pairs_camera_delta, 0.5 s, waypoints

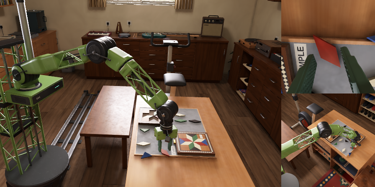R 128 306 1257, -2 91 42, -97 9 -24, 44. Base. Camera 831, 2 -91 -42

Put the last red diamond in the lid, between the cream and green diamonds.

position x=-1 y=+12 z=+5 rotation rx=+0.0 ry=+0.0 rz=-0.1 grip=+1 | base forward=+0 left=+0 turn_left=+0.0
